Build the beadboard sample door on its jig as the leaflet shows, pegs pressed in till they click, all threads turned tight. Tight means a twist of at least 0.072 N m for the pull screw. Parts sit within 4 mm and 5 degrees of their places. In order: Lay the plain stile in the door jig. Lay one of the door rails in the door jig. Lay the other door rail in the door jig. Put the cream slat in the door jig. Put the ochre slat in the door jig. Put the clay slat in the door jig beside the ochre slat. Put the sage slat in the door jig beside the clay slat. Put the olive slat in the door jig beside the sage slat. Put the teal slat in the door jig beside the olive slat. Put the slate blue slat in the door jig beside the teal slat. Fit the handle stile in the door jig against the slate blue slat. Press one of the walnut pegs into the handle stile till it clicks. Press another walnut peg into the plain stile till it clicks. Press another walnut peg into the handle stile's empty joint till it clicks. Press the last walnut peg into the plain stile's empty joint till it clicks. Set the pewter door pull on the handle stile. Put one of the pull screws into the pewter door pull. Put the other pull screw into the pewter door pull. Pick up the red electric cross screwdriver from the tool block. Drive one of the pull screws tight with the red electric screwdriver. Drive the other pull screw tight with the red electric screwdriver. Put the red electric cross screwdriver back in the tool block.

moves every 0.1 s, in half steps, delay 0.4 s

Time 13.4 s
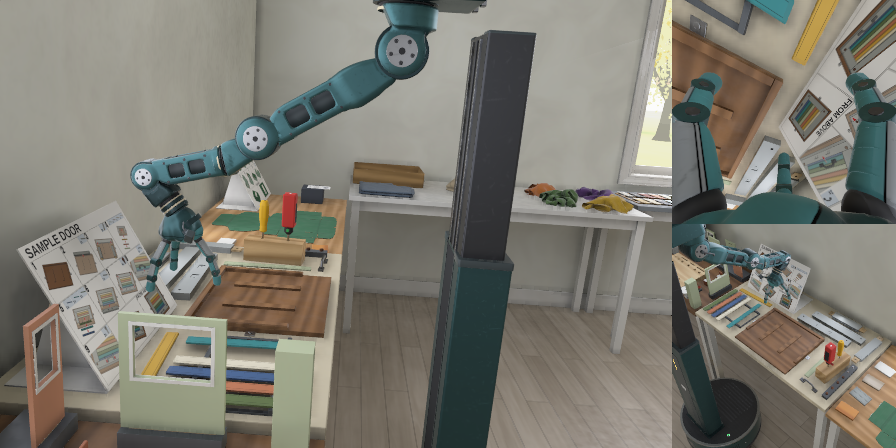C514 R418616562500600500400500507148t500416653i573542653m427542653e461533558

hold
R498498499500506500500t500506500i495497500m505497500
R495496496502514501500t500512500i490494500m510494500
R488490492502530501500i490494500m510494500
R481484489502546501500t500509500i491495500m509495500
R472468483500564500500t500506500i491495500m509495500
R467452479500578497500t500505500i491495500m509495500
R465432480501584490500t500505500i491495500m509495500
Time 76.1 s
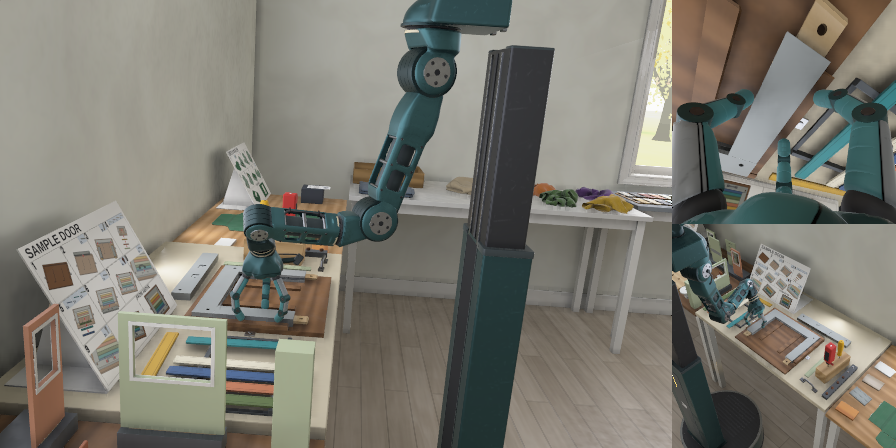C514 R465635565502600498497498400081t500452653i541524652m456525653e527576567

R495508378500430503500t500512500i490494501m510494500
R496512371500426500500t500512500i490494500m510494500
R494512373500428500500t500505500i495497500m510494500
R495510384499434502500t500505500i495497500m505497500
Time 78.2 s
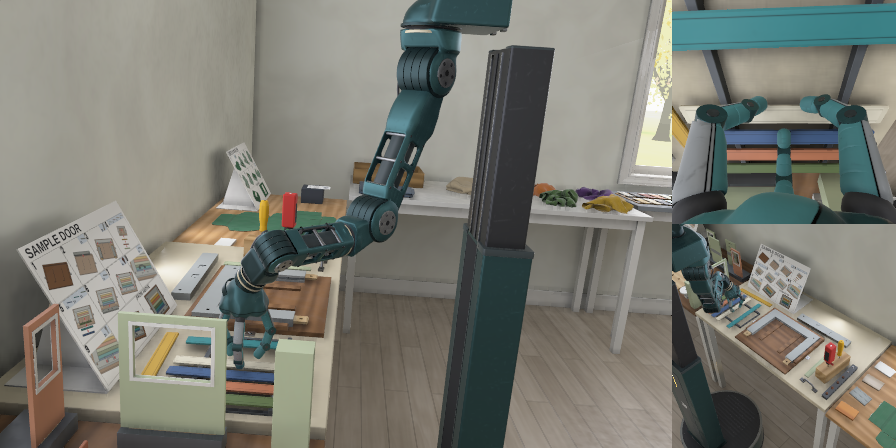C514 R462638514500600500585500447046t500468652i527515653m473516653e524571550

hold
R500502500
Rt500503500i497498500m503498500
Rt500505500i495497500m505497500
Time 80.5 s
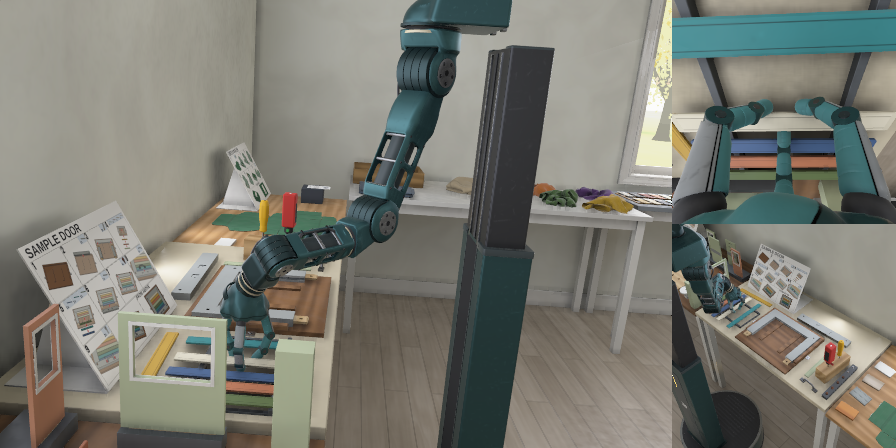C514 R463639515500600500584500446036t500476652i521512652m474515653e525572550

R530488614500554500500i496500499m506496498
R532490621500558500500i496500499m506496498
R534494622501558498500i496500499m506496498
R536496622501558498500i496500499m506495498
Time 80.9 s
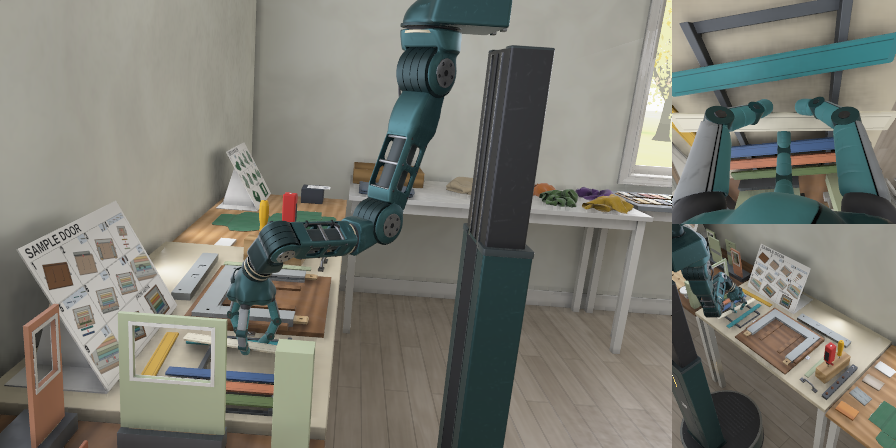C514 R465634525500600500575500433036t500476652i521512652m474515653e529574556

R538498621501558498500i496500499m506495498
R541500621500560500500i496501499m506495498
R541502621502560501500i496501499m506495498
R542506619503560500500i496501499m506495498
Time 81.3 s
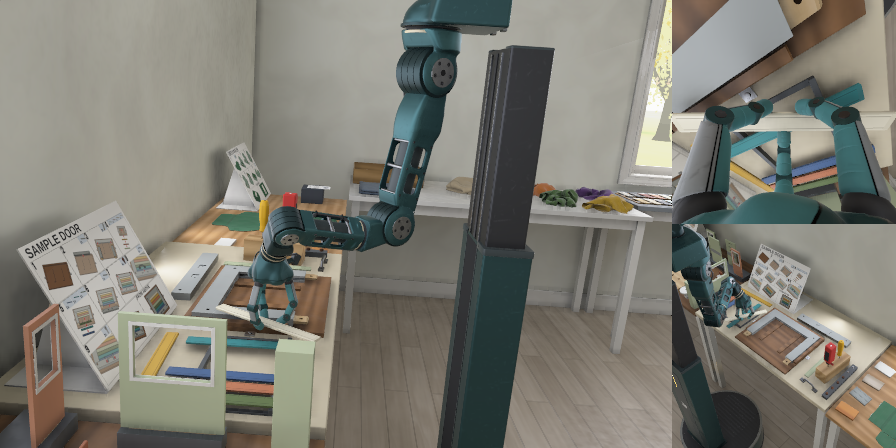C514 R472632549500600499543499410036t500476652i521512652m474515653e537578567

R543510618501560498500i496501499m506495498
R545512616500558500500i496501499m506495498
R539514604502552501500i496501499m506495498
R534514586503544500500i496501499m506495498
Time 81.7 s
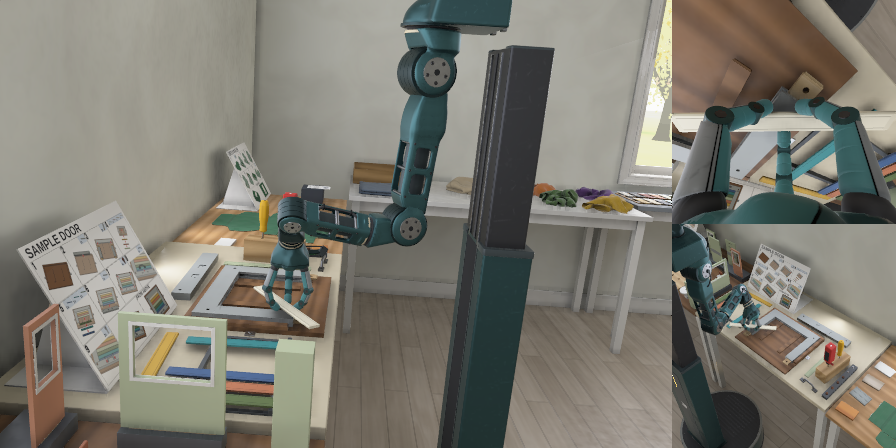C514 R481632574499600498501498400036t500476652i521512652m474515653e546579573

R524512561503532500500i496501499m506495498
R513508540503520500500i496501499m506495498
R506504521503510500500i496501499m506495498
Ri496501499m506495498
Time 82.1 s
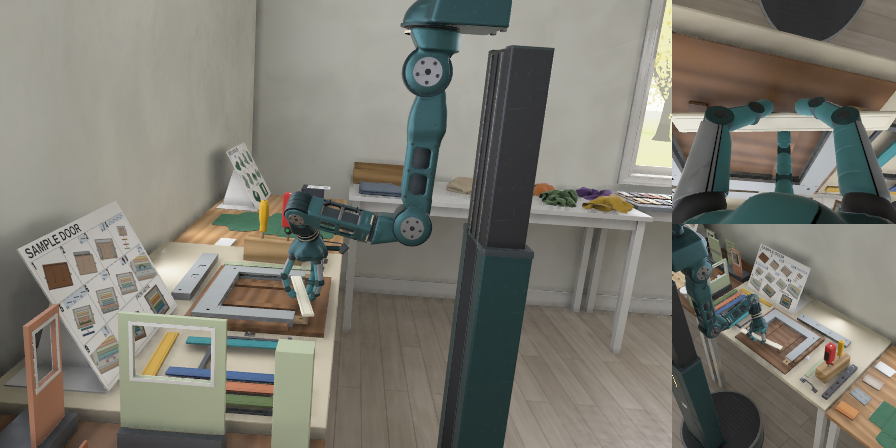C514 R490634597498600498461498408036t500476652i521512652m474515653e550579574

Ri496501499m506495498
Ri496501499m506495498
Ri496501499m506495498
R498504499i496501499m506495498
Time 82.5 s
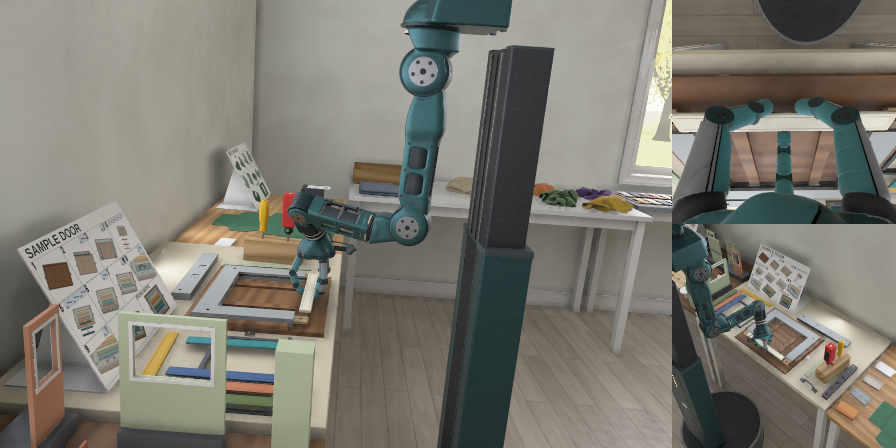C514 R494636607498600499446499416036t500476652i521512652m474515653e549579574

R497508497499498502500i496501499m506495498
R496512499i496501499m506495498
R496514499i496501499m506495498
R494514500i496501499m506495498
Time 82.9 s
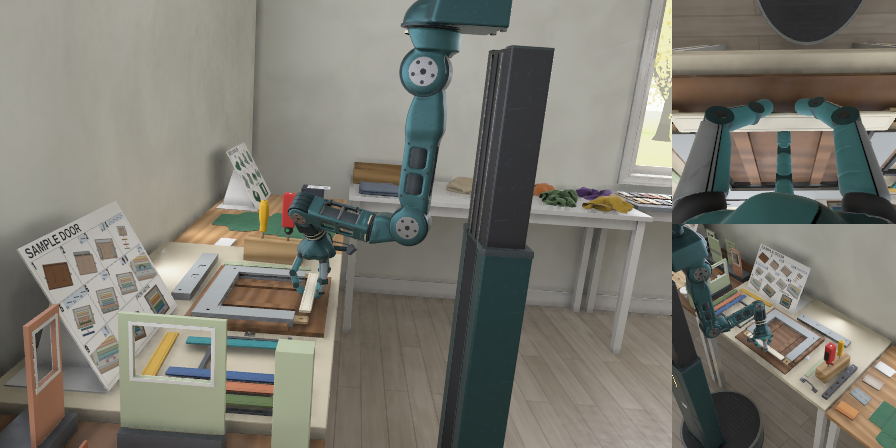C514 R494636607498600500446499416036t500476652i521512652m474515653e549579574

R493510499i496501499m506495498
R492506501i496501499m506495498
R492502501i496501499m506495498
R492502501i496501499m506495498
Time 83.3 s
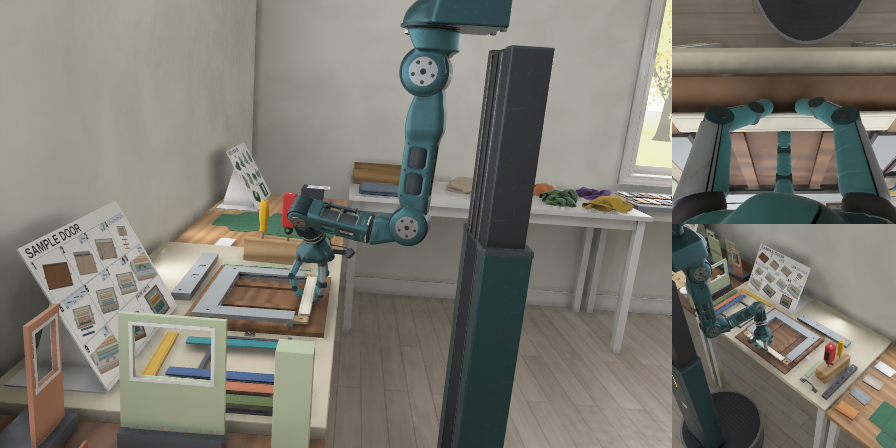C514 R493638607498600499447498415036t500476652i521512652m474515653e549579574

R487502499i496501499m506495498
R482502500i496501499m506495498
R477502501i496501499m506495498
R472502502i496501500m506495498
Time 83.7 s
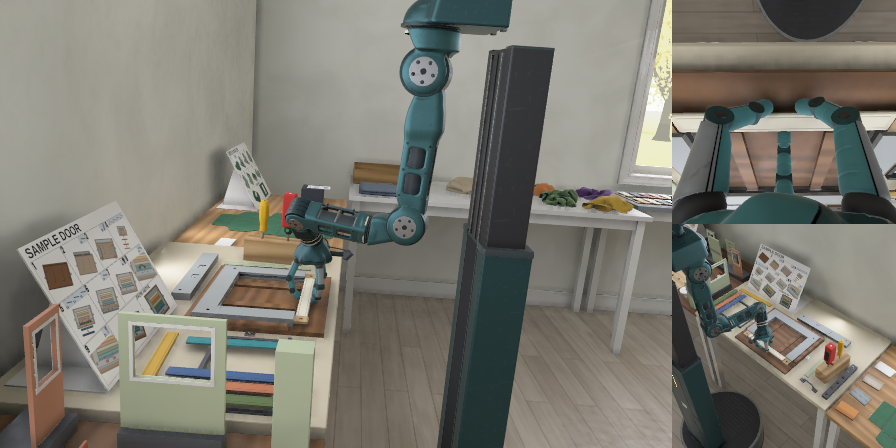C514 R492639607498600499447498415036t500476652i521512652m474515653e547579574

R467502501i497501500m506495498
R466500499i497501500m506495498
R465502501t500501500i497501500m505496499
R465502501i499500500m502499500
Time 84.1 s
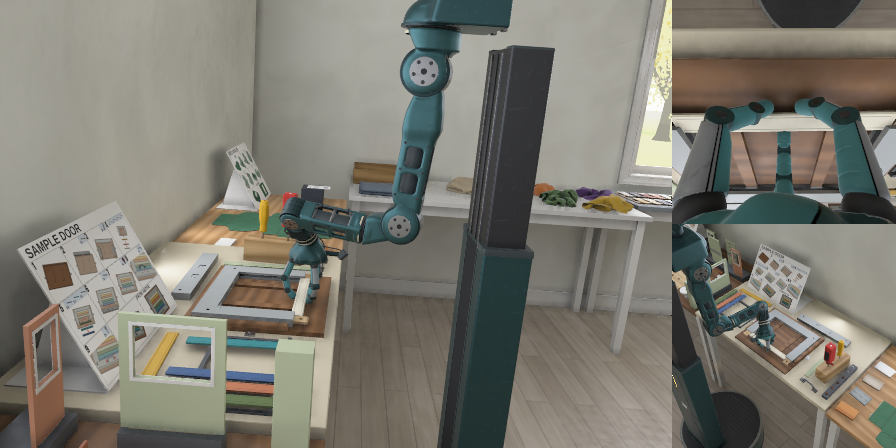C514 R488639607498600499447498415035t500477652i521512652m474515653e544579575

R465502501t500499500i501500500m499500500
R463502500500500503500t500498500i501501500m499501500
R462500501500500506500t500497500i502501500m498501500
R462498501501500514500t500497500i503502500m498501500
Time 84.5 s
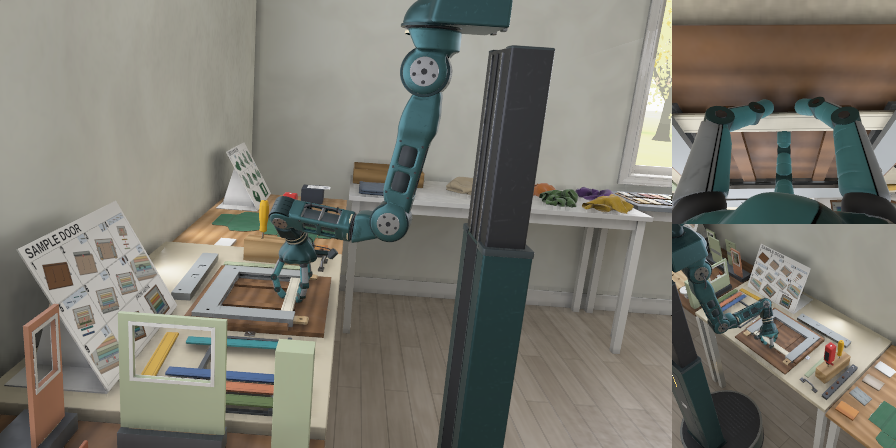C514 R481639607498600499447498415035t500477652i521512652m474515653e538578577

R459496501500500524500t500493500i507504500m496503499
R459494501501500530500t500488500i512507500m493504499
R459494501501500533500t500487500i510506500m495503499
R457494500502500531500t500492500i505503500m499501500
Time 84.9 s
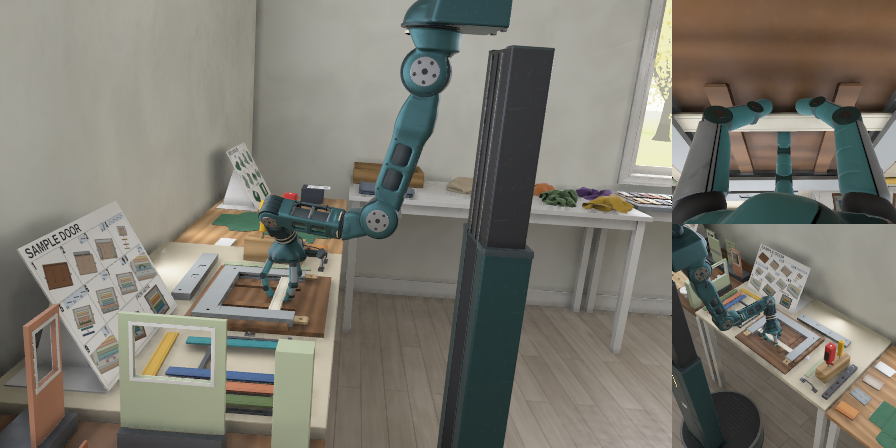C514 R473639607495600500447497415039t500474652i522513652m472516653e531577578

R456496501502500528500t500498500
R445498502501500520500i499499500
R436498503501500511500t500503500i496497499m504498499
R432498502t500503500
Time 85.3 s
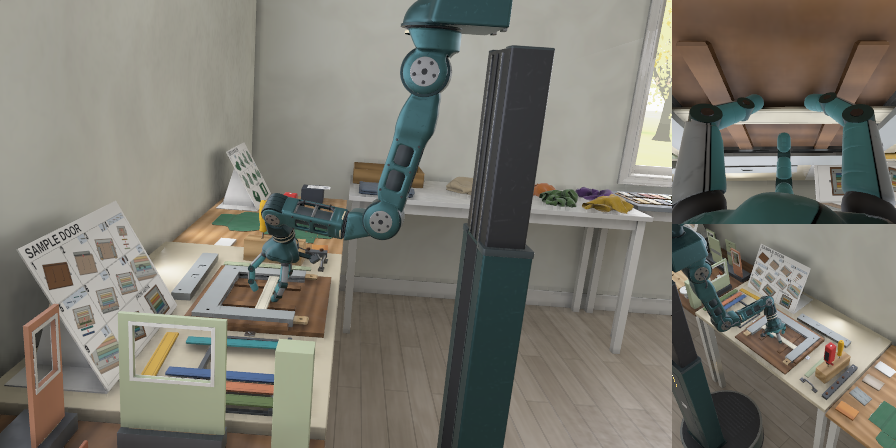C514 R464638608475597500449487415060t500462652i533519652m466520652e533577577

R438500501t500503500i496498499
R452500500t500503500m502499500
R469500499t500501500i500500501
R483498501m500500501
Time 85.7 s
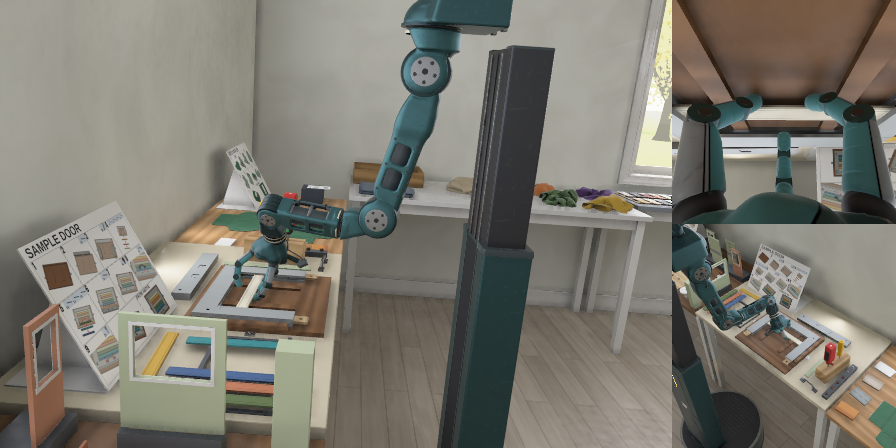C514 R452637608463593501450481415056t500463652i531518652m469518652e530577578

R490498502t500499500i502501500m499501500
R494500500i501501500
Rt500499500
Rm499501500
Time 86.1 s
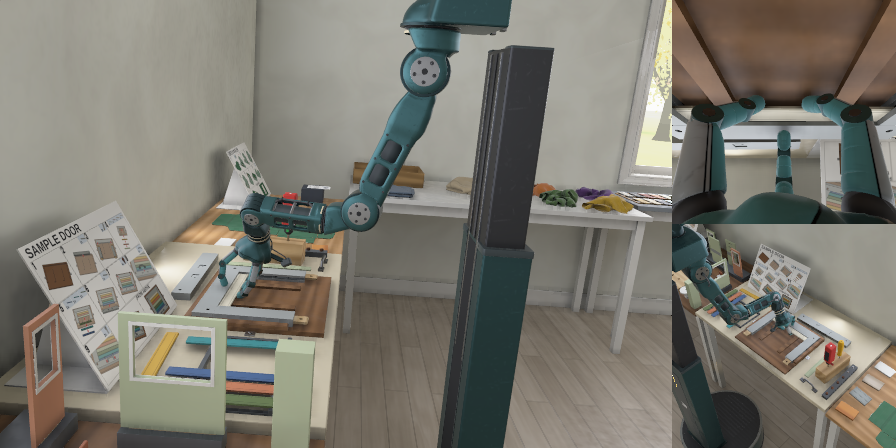C514 R443638608463593501450482415051t500465652i529517652m471517652e520574579

Rt500499500i501501500
R502498501
R502492501500500494500t500499501i502501501m498501501
R503484500499500486500
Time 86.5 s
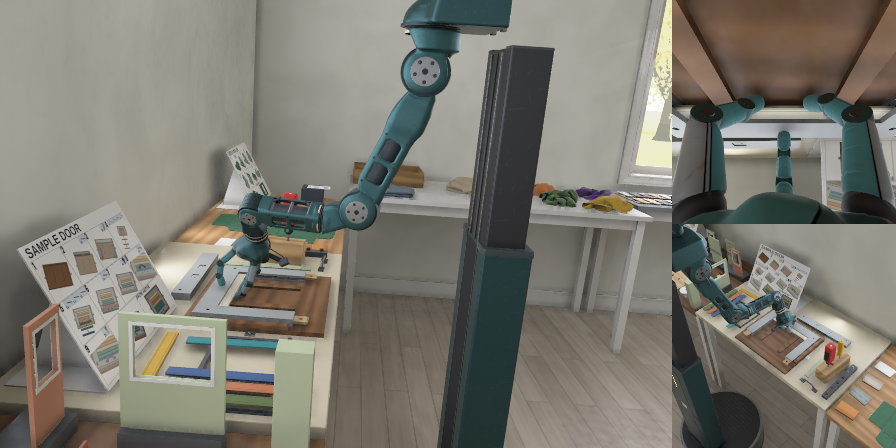C514 R442637609463593501451482415054t500464652i530517652m470517652e519573580

R500474500500500473500t500499500i501501500
R500470500499500465500
R498476499499500465500
R500486500498500472500
R500494500499500483500
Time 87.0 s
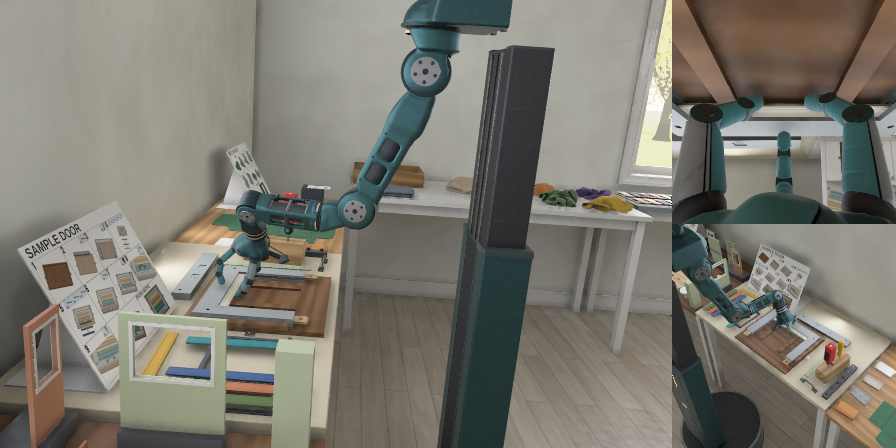C514 R442636609467594501450483415057t500463653i532518653m468518652e517572580

hold
hold
hold
hold
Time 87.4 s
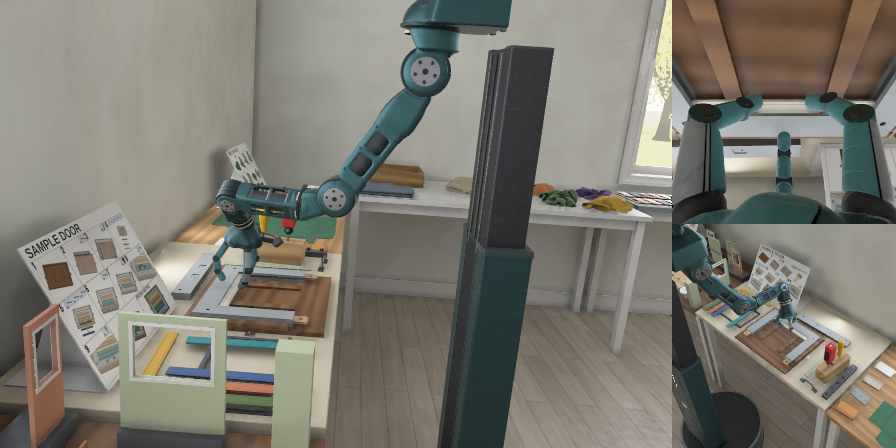C514 R443631609489599500447494415058t500463652i532519652m468519653e505566582

Rt500493502i506503502m494504501
Rt500479504i519511504m483510503
Rt500463502i528516502m469518502
Rt500464499i533519499m467519499
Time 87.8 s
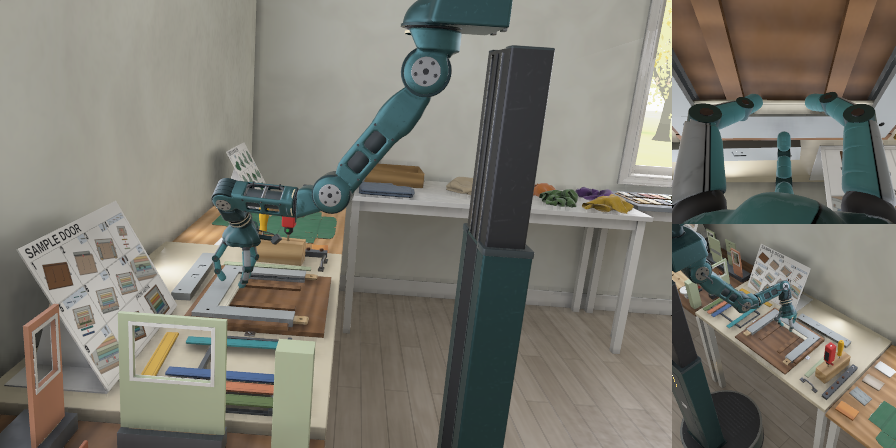C514 R443631609492600500447496415058t500463652i532519652m468519653e503565582

Rt500476497i525514497m475514497
Rt500489498m486508497
Rt500494499
Rt500496499i502501499
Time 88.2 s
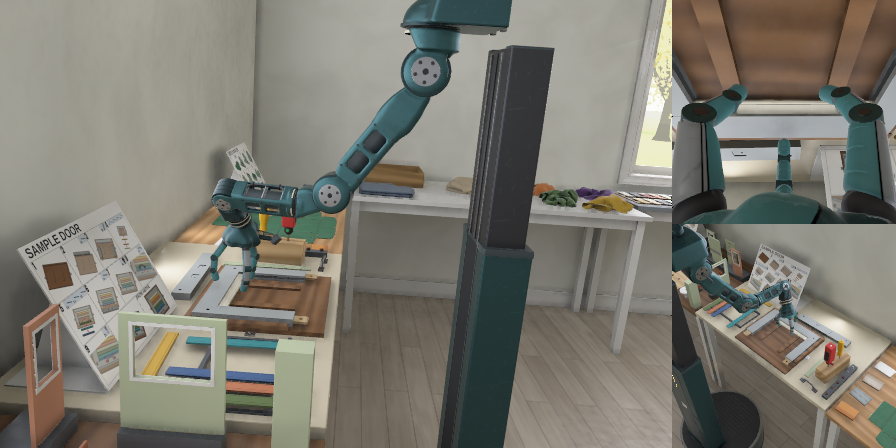C514 R443631609492600500447496415108t500435656i553530656m446531656e503565582

Rt500497499
Rt500506499i498499499m502499499
R503496508501492496500t500513500i493496500m507496500
R505492515501482493500i490494500m510494500
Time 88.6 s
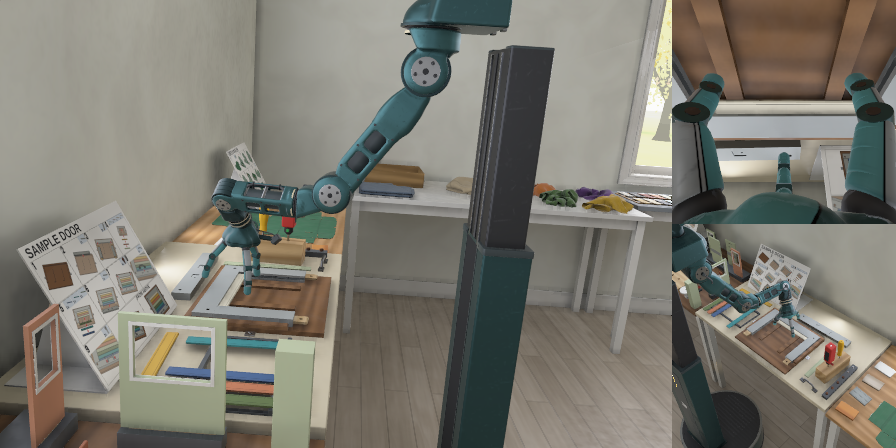C514 R443631609492600500447496415148t500417653i572542653m427542653e503565582

R509488524502472491500t500509500i490494500m510494500
R512488526502468491500t500505500i491495500m509495500
R512488526501470493500t500504500i491495500m509495500
R510490522500476494500t500504500i491495500m509495500
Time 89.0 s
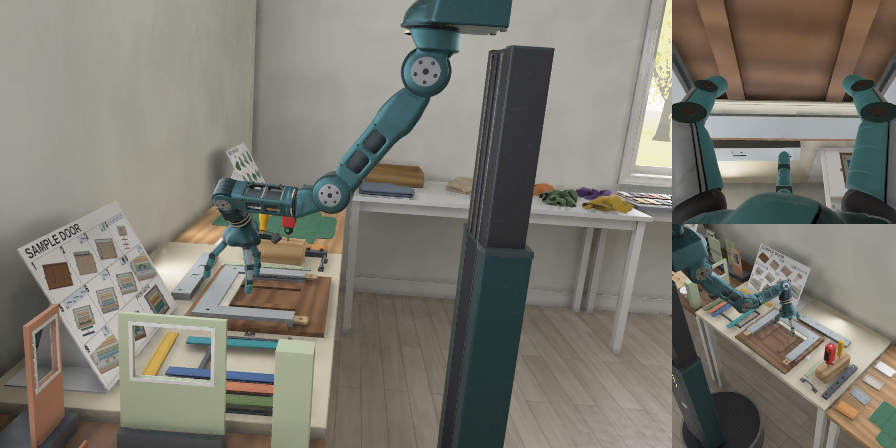C514 R444631610494600500450497413139t500425653i568539653m432540653e503565582

R505494512500486497500t500506500i491495500m509495500
Rt500507500i491495500m509495500
R500500500t500508500i490495500m510495500
Rt500508500i490494500m510494500
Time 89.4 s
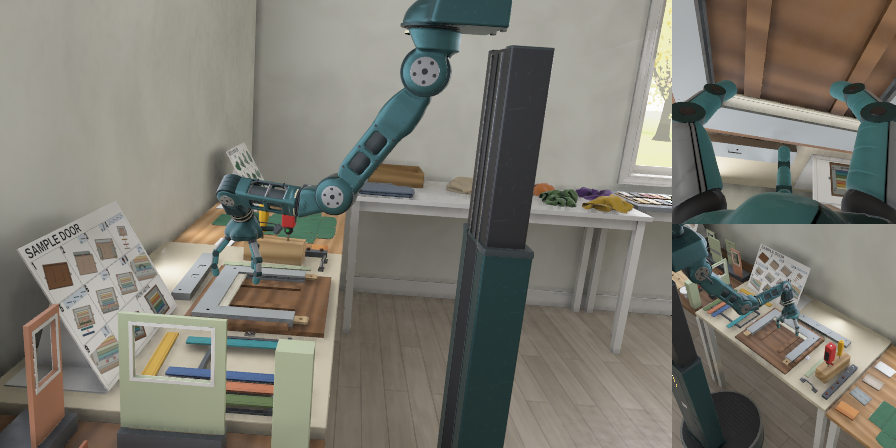C514 R446628615499600500469500405116t500432653i556533653m443533653e505566583

Rt500508500i490494498m510494499
Rt500508499i490494492m510494493 B501500501
Rt500508500i490494488m511494489 B503500508
Rt500509499i490494486m511494485 B506500520
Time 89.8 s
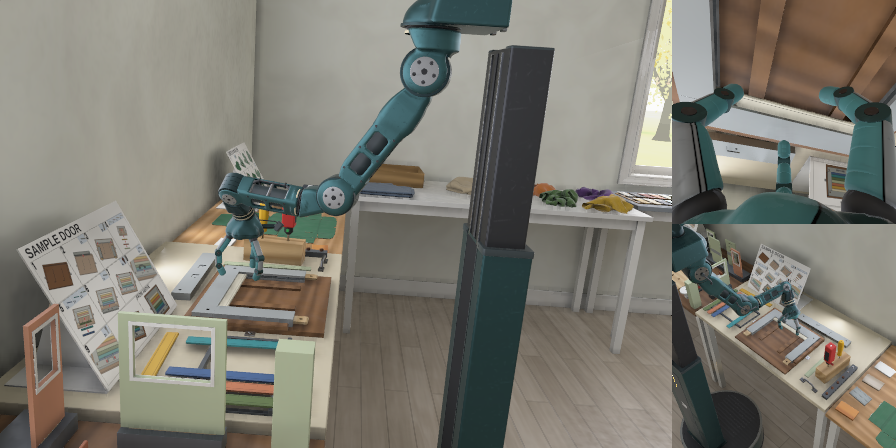C514 R446628616500600500473500404093t500441653i546526653m454527653e506566584

Rt500512493i496498493m504498493 B511500533
R497502497t500512489i497498495m503498494 B515501545
R495502496500498500500t500511487 B519501555
Rt500510494i495497497m505497497 B521501563
